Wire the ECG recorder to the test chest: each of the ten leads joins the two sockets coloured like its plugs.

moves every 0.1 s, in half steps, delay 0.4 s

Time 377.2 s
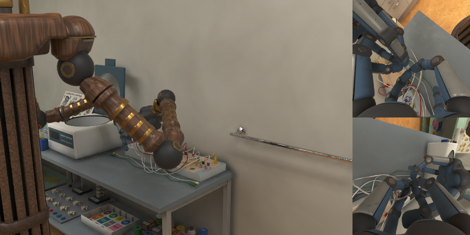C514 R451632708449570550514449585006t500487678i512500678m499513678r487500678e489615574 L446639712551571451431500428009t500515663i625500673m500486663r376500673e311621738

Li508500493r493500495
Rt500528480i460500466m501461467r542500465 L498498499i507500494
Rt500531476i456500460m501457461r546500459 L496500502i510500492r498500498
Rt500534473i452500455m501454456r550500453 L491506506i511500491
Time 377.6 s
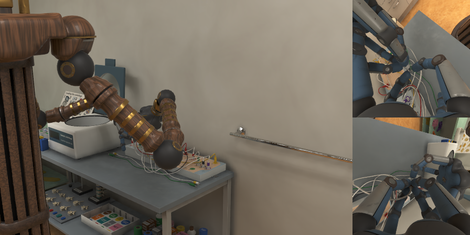C514 R451632708449570550514449585006t500487678i512500678m499513678r487500678e489615574 L446639713551571451431500428012t500516663i639500664m500484663r358500661e311621738

R500500497 L486508510i510500491
R507500490i453500455m500454456 L478500517i507500493
R518500481500498500500t500530479i457500463m500458464r544499462 L470488525i507500493
R535500471500494497500t500525483i463500471m500465472r538499470 L463478532i500500499
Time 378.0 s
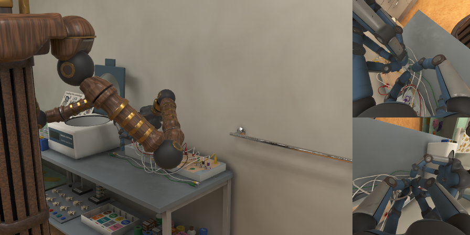C514 R451632708450570550513449585005t500487677i512500678m500512677r487500678e489615574 L445640713551571451431500428012t500516663i644500659m500484663r355500658e310621738

R552502468500486493500t500524483i464500471 L459472537i499500501
R566506476502472487500 L459474534501502498500i498500502
R575508491504460481500t500526482i462500469m501463470r540500468e555440526 L461476531503506495500e472482512
R576510507504450473500t500530478i458499463m501459465r544500462 L454476531511516491500i501500499
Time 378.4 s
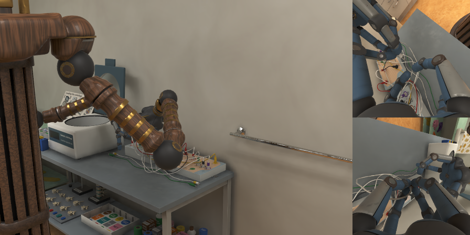C514 R456632705449571549511449585006t500487678i512500678m499512678r487500678e490614571 L439638719552570451431500427012t500516663i650500654m500484663r354500657e305621737

R575510516504444471500t500533475i454499458m501455459r548500456 L440472533519526484500
R573510517505442469500t499534473i453499455m501454456r549500453 L422466541524534476500
R572510516505442469500 L406460546530542472500i501500499
R570510515506442467500e537428570 L402458549531544470500
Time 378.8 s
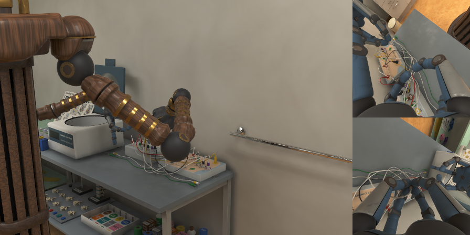C514 R472634702447577536480447583006t500487678i512500678m499512678r487499678e500603575 L430633726552570451427506432012t500516663i646500658m500484663r354500657e298618739

R570510515506440467500 L409460546530544472500
R573512515506440467500 L427468537525536478500e456474503
R575512516506442467500 L447478526518526485500e469478505
R573512515506442467500 L471486514509514491500
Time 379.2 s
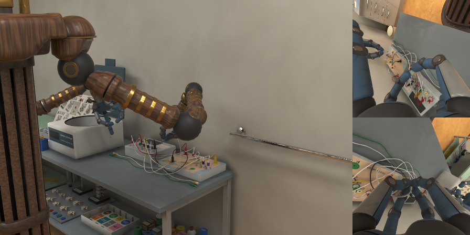C514 R488638705454587517436454561005t500487678i512500678m499512677r487499678e509588590 L411625736552570452416535459012t500516663i645500659m500484663r354500657e283614737

R572514512506442467500 L488494504
R572514512506442467500e507456542 L497498498502502501500
R571514511505444469500
R562522509505450472500
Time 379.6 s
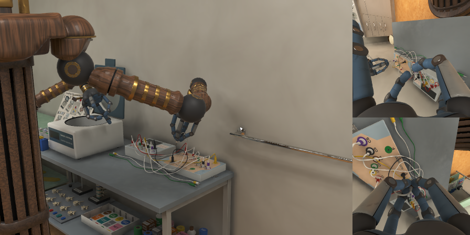C514 R505640709470595503407470523005t500487678i512500678m499512677r487499678e513576603 L399620743552570451416551482012t500516663i645500659m500484663r354500657e275611736

R551534507504458476500
R534548504504472483500
R516560502502484490500
R504562498e490524508
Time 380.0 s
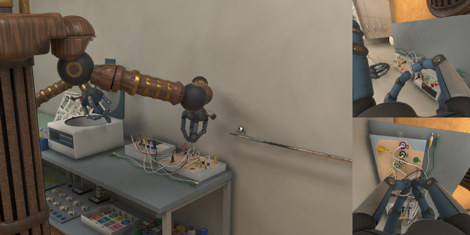C514 R521645712491600498402491481005t500487678i512500678m499512677r487499678e514568609 L399620743551570451415550483012t500516663i645500659m500484663r354500657e275610736

R500552497e491520506
R500532497t500533475i455500459m501456460r547501458
R498516496t500528480i460500467m501461468r542501466
Rt500525483i464500472m501465473r538500471
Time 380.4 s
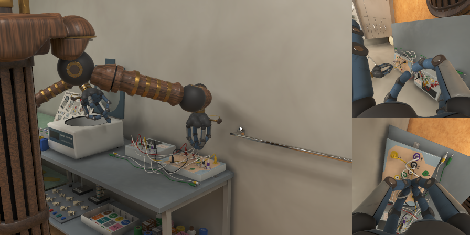C514 R526656713499600499406499467005t500487678i512500678m499512677r487499678e512572611 L399620743551571451415550483012t500516663i645500659m500484663r354500657e275610736

R500500497503500500500m501465472r538500470
hold
hold
hold
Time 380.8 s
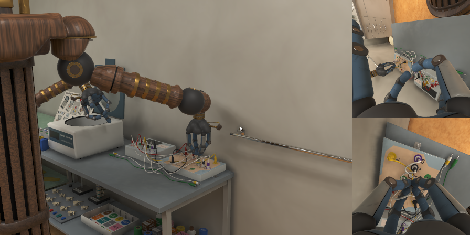C514 R526661713499600499406499467006t500487678i512500678m499512678r487500678e511574611 L399620743551570451415550483012t500516663i645500659m500484663r354500657e275610736

hold
hold
L501498496
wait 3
R497498500
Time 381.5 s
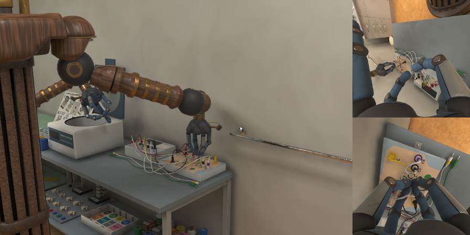C514 R526661713500600500406500467006t500487678i512500678m499512677r487499678e511574611 L399620743551570451415550483012t500516663i645500659m500484663r354500657e275610736

R496500502
R497504500
R497510498
R497518498
R498522499
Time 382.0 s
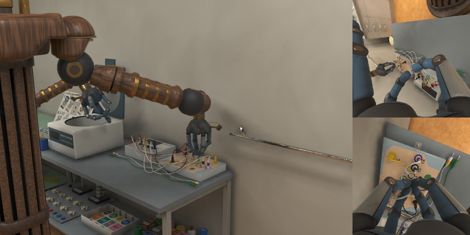C514 R526661713499600500406500467006t500487678i512500678m499512677r487499678e511574611 L399620743551570451415550483012t500516663i645500659m500484663r354500657e275610736

R500520497
R500514497
R500506493
R501500488
